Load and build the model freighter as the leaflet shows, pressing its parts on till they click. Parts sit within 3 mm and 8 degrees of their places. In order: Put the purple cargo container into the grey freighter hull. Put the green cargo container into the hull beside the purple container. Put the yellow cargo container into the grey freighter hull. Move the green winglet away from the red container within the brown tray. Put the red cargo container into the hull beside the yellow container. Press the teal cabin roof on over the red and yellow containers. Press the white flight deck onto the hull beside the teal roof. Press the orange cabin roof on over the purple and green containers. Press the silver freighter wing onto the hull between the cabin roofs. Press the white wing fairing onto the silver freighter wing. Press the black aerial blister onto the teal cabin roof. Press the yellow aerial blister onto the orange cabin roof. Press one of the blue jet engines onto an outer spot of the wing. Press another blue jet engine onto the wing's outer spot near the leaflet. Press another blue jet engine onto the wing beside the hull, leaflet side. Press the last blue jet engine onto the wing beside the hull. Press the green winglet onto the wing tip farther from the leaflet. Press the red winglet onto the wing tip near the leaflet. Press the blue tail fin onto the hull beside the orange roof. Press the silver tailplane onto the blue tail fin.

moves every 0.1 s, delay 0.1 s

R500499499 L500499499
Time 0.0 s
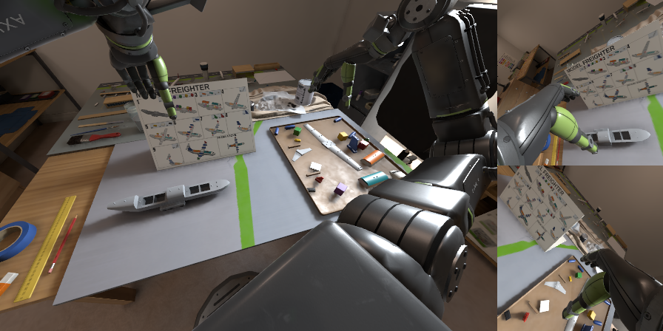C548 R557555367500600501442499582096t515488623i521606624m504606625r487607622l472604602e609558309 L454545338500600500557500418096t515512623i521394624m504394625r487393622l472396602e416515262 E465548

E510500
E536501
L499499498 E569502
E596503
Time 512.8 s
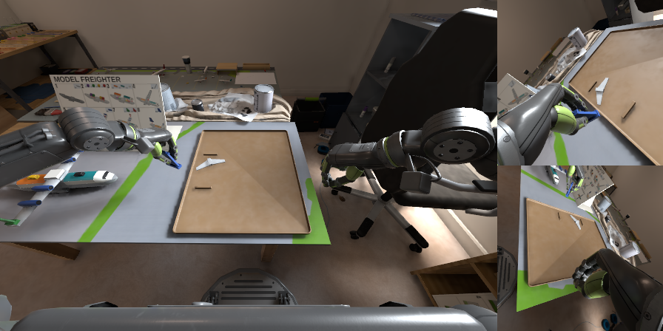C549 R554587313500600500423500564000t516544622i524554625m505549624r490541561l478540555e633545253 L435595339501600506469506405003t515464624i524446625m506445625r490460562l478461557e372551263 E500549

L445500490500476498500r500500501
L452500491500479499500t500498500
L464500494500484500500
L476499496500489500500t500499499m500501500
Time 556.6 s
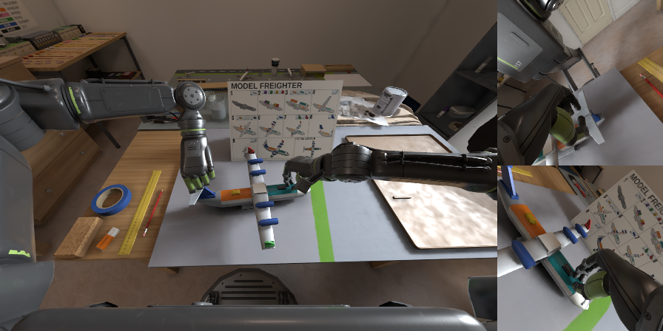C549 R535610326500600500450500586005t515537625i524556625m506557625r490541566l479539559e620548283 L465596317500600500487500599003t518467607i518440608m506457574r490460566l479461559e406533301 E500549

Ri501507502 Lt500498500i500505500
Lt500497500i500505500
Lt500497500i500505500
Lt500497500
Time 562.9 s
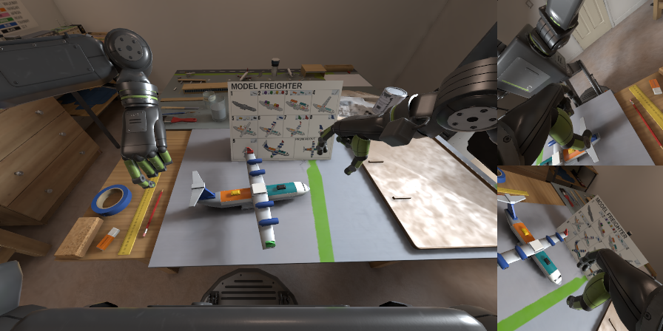C549 R553572319500600500450500586062t515508625i524585625m506585626r490541566l479539559e630539261 L448573309500600500487500599041t515492617i515415618m507457574r490460566l479461560e392525287 E500549

hold
hold
hold
hold
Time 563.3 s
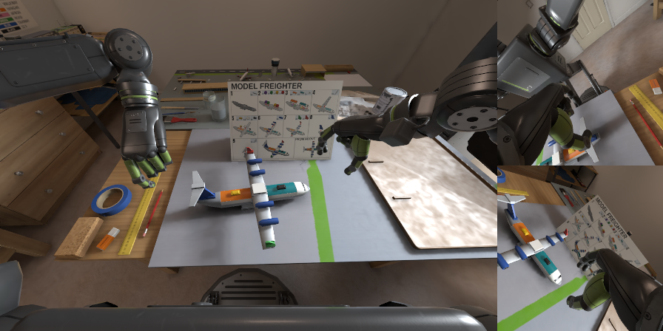C549 R553572319500600500450500586062t515508625i524585625m506585626r490541566l479539559e630539261 L448573309500600500487500599041t515492617i515415618m507457574r490460566l479461560e392525287 E500549

done
